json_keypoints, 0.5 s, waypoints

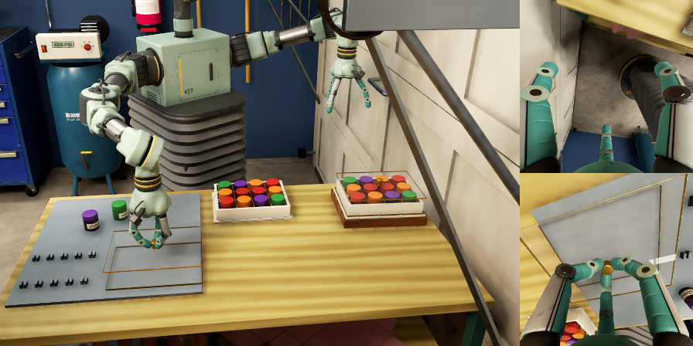R 609 -463 80, 0 0 -100, -98 -20 0, 12, tips 0 -13 146, 13 8 146, -13 7 146. L 490 306 235, 0 0 -100, 22 -98 0, 142, tips 0 82 147, 71 -41 147, -71 -41 147. Base. Camera 1550 -906 769, -69 56 -45, 63 78 0
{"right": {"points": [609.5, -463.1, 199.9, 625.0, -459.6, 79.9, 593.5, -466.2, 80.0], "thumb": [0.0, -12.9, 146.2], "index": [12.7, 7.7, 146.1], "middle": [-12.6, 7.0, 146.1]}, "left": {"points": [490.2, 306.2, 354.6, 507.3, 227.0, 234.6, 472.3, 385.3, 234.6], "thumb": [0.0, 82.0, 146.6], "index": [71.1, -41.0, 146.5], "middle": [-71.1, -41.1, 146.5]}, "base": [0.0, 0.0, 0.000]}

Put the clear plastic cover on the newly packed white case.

{"right": {"points": [606.6, -450.8, 245.4, 615.8, -448.8, 125.4, 596.1, -452.7, 125.5], "thumb": [0.0, 6.7, 135.0], "index": [-11.3, -6.8, 128.8], "middle": [11.5, -7.2, 128.8]}, "left": {"points": [490.1, 307.1, 354.4, 507.2, 228.0, 234.4, 472.2, 386.2, 234.4]}, "base": [-0.2, 0.1, 0.000]}
